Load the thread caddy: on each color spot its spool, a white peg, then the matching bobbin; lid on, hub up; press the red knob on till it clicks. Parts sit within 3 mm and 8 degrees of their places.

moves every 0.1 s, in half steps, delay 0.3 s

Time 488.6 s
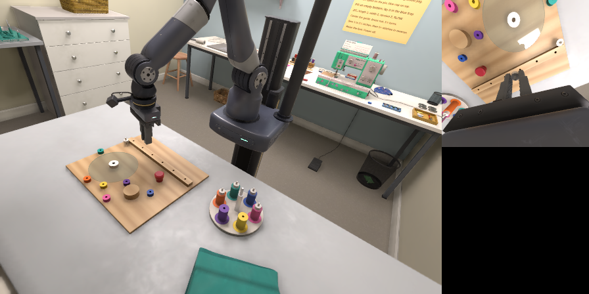C536 R459611399500600500433499574016e503492439

R586500431499472498500
R586500431500474500500
R586500431500474500500
R586498431499472498500
R586498431497472499500
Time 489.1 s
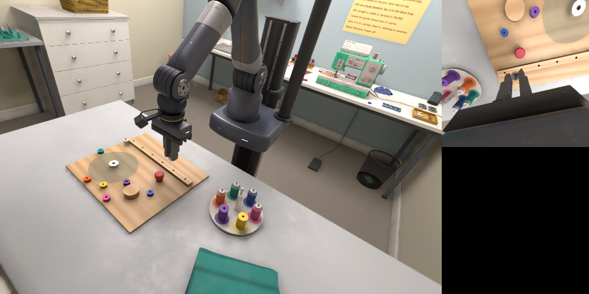C536 R483610380500600501416500554016e513492431

R586500431497472499500
R584500434499472498500
R579502438499474498500
R570506443500478500500
R555514456500482500500
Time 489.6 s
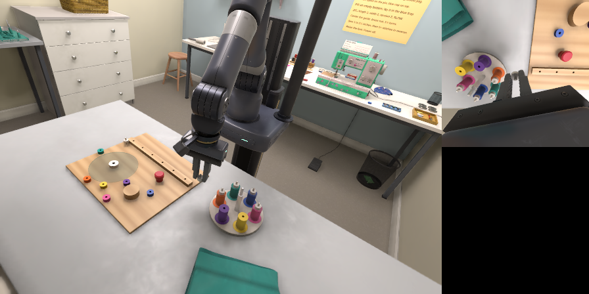C536 R506610361500600500405500530016e524495421

R539518469499488498500
R522518483499492498500
R510514493
R502510499
hold
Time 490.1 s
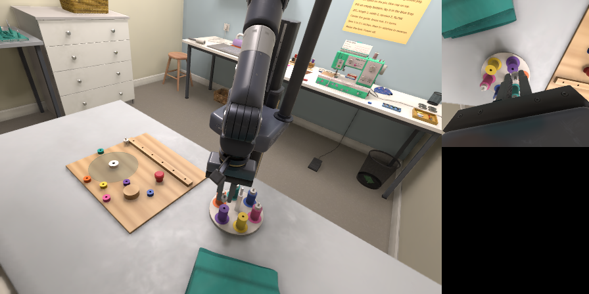C536 R520614350500600500401500516016e529500413

hold
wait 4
R498498504
hold
hold
hold
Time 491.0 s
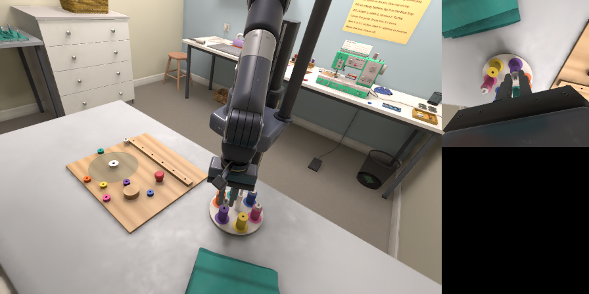C536 R520616349500600500401500515016e529501412

R499500503
R499504503
R499508503
R499510503
R501510502
R501510502
R499510503
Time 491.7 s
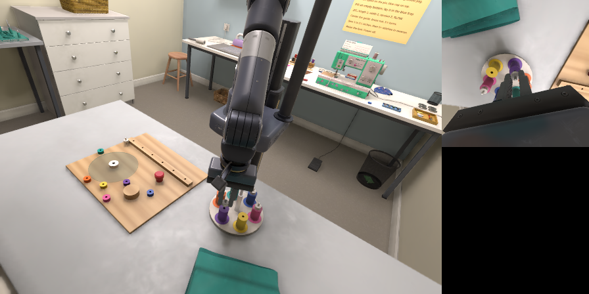C536 R520617350500600500401500515016e529502411

R499510503
R499510503
R499506503
hold
hold
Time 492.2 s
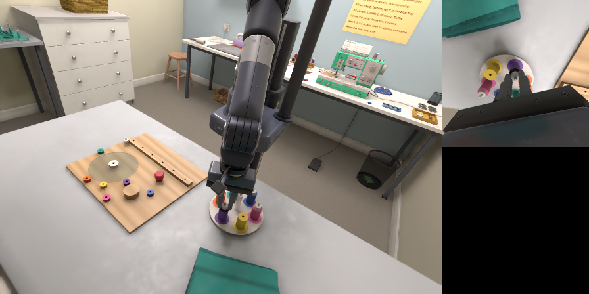C536 R520621350500600500401500515016e529503410

R499498503
hold
hold
hold
R498498501500500500513
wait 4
